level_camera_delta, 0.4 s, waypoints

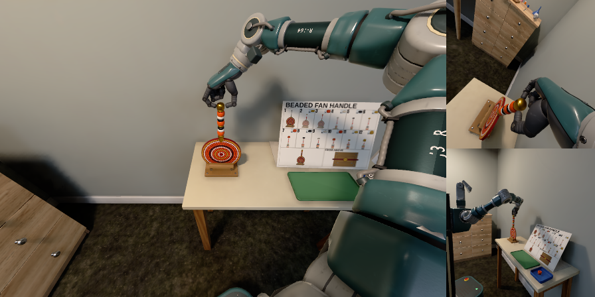R -8 244 472, 2 100 -2, -100 3 5, 17, tips 18 25 107, 18 68 108, 6 45 63, -10 41 57, -22 41 51. Base. Head -25 42. Camera 555, 0 67 74, 100 0 0

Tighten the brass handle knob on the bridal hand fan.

R497499499498410502501t500500500i499502500m500499508r500499506l500499505 B500500500 E501500
